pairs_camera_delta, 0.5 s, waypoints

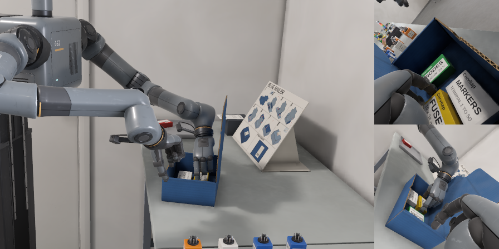R -48 122 1239, 20 88 44, 35 -48 81, 32, tips 16 13 123, 26 79 125, 6 44 75, -13 40 67. L 50 179 1526, 10 96 26, 6 -27 96, 54, tips 16 1 123, 28 -93 125, 6 -45 64, -13 -42 57. Base. Camera 600, 5 -96 -27

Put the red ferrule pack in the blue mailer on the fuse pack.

R: position x=+0 y=+0 z=+0 grip=+1 thumb thumb_x=+0 thumb_y=+0 thumb_z=+0 index index_x=+0 index_y=+0 index_z=+0 middle middle_x=+0 middle_y=+0 middle_z=+0 ring ring_x=+0 ring_y=+0 ring_z=+0 | L: position x=-10 y=-51 z=-10 grip=+10 thumb thumb_x=+1 thumb_y=+7 thumb_z=+0 index index_x=+1 index_y=-7 index_z=+0 middle middle_x=+0 middle_y=+1 middle_z=+10 ring ring_x=+0 ring_y=+2 ring_z=+9 | base forward=+0 left=+0 turn_left=+0.0
